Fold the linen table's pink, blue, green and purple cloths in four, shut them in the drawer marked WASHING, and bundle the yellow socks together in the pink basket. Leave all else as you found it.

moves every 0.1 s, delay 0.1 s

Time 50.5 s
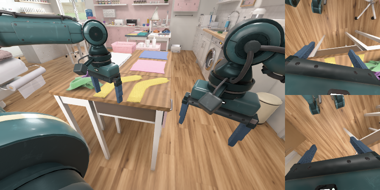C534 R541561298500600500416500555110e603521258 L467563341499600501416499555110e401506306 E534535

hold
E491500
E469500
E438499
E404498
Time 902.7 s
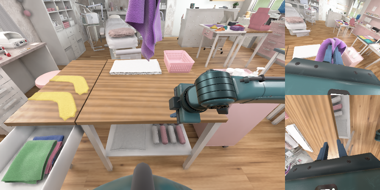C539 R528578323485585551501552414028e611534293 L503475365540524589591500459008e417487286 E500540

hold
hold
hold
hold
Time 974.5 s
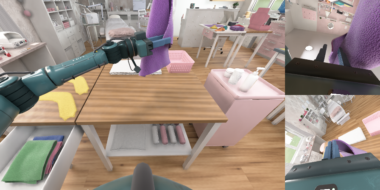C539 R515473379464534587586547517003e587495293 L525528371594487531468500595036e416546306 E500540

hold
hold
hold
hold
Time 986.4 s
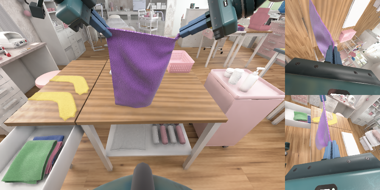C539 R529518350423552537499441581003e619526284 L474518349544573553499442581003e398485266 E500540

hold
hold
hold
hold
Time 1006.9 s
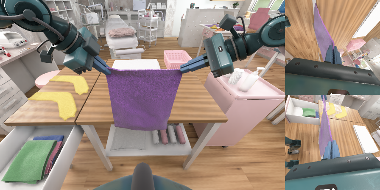C539 R532544341423556529499452588003e626537275 L470547342540581544499453588003e390497272 E500540

R501509523504501500500 L500508524504500500500
R501509523504501499500 L500507523504500500500
R501509523504500499500 L499508523504500500500
R500508523504500500500 L499509524504500500500
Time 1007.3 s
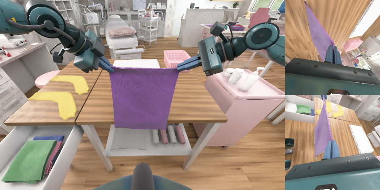C539 R533548352423555533499448585003e623539279 L470550352540578548499448585003e392499277 E500540

R501509523504500500500 L500509524504500500500
R501510523504500500500 L500509523504499500500
R501510522503500500500 L500509522504499500500
R501510522503501500500 L499510523503500500500
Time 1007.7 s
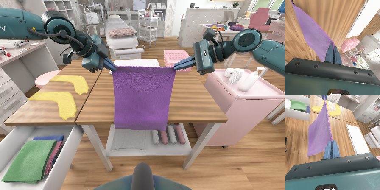C539 R533552361423553535499443582003e619542284 L470554362539576552499444583003e395501282 E500540

R500511521503501500500 L499511523503500500500
R500512521503500500500 L500512522503500500500
R501512521503500500500 L499512522504500500500
R501512521503500500500e491505509 L499512521
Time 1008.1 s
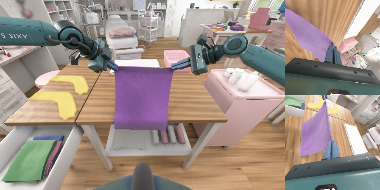C539 R533557371423551537499440580003e615545288 L470559372540573555500440580003e398505287 E500540

R501513521503500500500e490505510 L499512521503500500500
R501513521503500500500e489504511 L500512522503499499500
R500514521503501499500e488506511 L500512522504499500500
R500513521503501499500e488506510 L500512521504500500500
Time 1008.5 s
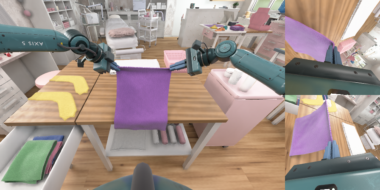C539 R533562380423550539499437578003e611547293 L469565381540571558499437578003e402509292 E500540

R500513521503500500500 L499512521503500500500
R501512521503500500500 L499512522503500500500
R501512521503500500500 L500512522
R501512521 L500512522502500500500
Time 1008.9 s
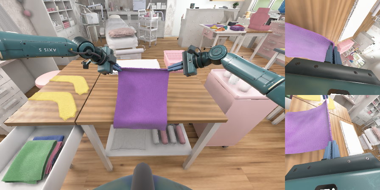C539 R532568389423548541499434575003e604551297 L469570390540569560500434575003e405515297 E500540

R500512521502501500500 L499511522503499499500
R500512521502501500500 L499512521
R501512521502500500500 L499512521502500500500
R501512522502500500500 L500512522502500500500
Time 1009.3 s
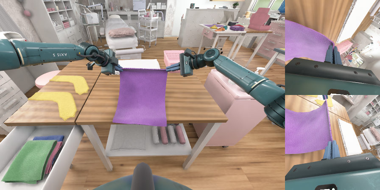C539 R532573398423547542499432573003e596553302 L469575399540567562499432574003e410522302 E500540

R500512522503501499500 L500512522503500500500
R500512520 L499511521
R501509516502500500500 L499509517502499500500
R501506511 L499506512502499500500
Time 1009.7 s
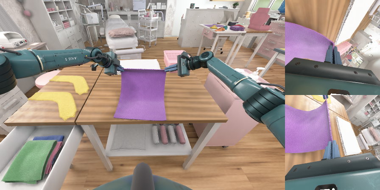C539 R532578406423546544499430571003e584553307 L469580408540566564499430572003e415530306 E500540

R500503506 L500502506
hold
hold
hold
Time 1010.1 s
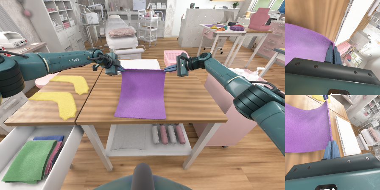C539 R532578408423545544499430571003e581553309 L469581409540565565499430571003e416531307 E500540

R501500500
hold
R501500500
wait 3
R500501497501500499500 L499501496
R499502492 L498502492501500500500
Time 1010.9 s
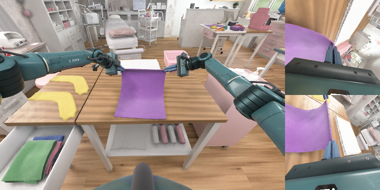C539 R532579408423546544499429571003e582553308 L469581409540565565499430571003e416531306 E500540

R497503486501501500500 L497502488502500500500
R496505482 L496503485
R496506480501500500500 L496504483502500500500
R496506480e523505487 L497505483
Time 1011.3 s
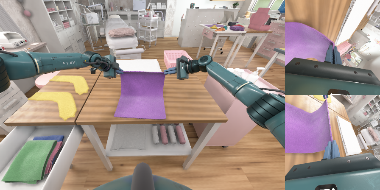C539 R531580401424545546499429570003e593558303 L468582403540563567499428569003e410527303 E500540

R496506480501500500500e521504488 L497506483501500500500
R497506480501500500500e519504487 L498506483501500500500
R498507481501499500500e517505487 L498507483502500500500e491488493
R498508481501499500500e515505488 L498508482502500500500e489498494
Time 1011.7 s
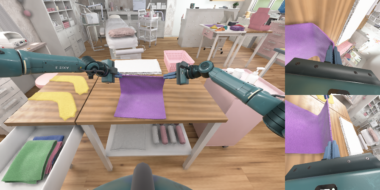C539 R530583392423545546499428569003e601560297 L467585395540562568499426568003e407521300 E500540

R498509482501500500500e514505488 L498509483502500500500e484508492
R498509481501500500500e514504488 L498508484502500500500e480517492
R498509482502500500500 L498509484502500500500e479524491
R499510483 L497509484502500500500e480525490
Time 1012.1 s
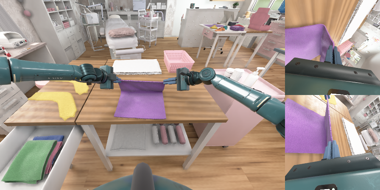C539 R529587384424544547499426568003e607561292 L466589388540560569499425566003e399528297 E500540

R499511482 L497510484503500500500e481527489
R499510482501499500500 L498510485e484525489
R499510482 L498509485502500500500e485525489
R499511483501500500500 L498510484502500500500e486526487
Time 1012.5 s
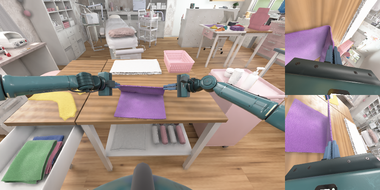C539 R529591376423544547499426567003e612562287 L466592381540558571499423564003e392537292 E500540

R499509483 L498509484503500500500e488526487
R499511482501500500500 L498511484503500500500e490526487
R499512483502500500500 L498511484503499500500e491524487
R500513483 L499512484503499500500e492524487
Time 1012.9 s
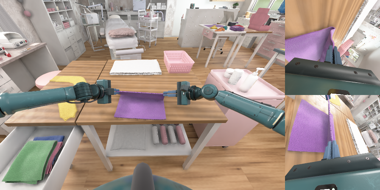C539 R528597369423543548499424566003e615564282 L465598374540555573499421561003e388549287 E500540

R500511483501500500500 L499511485e493524486
R500512483 L499512484502500500500e494522486
R500513483501500500500 L498512484503500501500e494521485
R500513483501500500500 L499512485e495521485
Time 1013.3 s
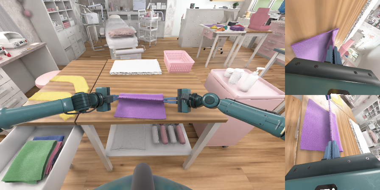C539 R528602362423542549499424565003e618565278 L465603367540553575500418558003e385558281 E500540

R500512484 L499512485502500500500e497520486
R500513484 L499512486e497519485
R500513485 L499512486e498519485
R501514485 L500512486501500500500e499518485
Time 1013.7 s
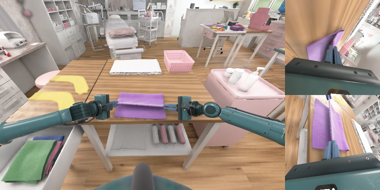C539 R528607355423542549500423564003e620566275 L465608361540552576500418557003e384566274 E500540

R501511488 L500510489e500517487
R501508492501500500500 L499507493e501515489
L499504496e501510493
R500501499
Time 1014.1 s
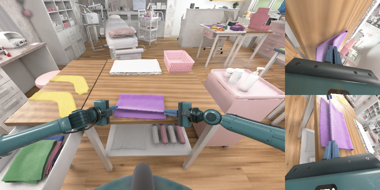C539 R528611351423541549500423564003e621567272 L465611357540551576500417556003e384572270 E500540

hold
hold
R500500495499499500500 L500500499
R500501491 L501501498501499500500e502508496
R500501493 Le503509495
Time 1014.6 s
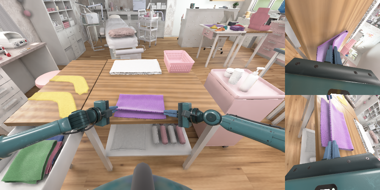C539 R528611350423542548499424564003e621567272 L465611357540551576499417556003e384573269 E500540

hold
hold
hold
R500500500500500500515 L500500500500500500515
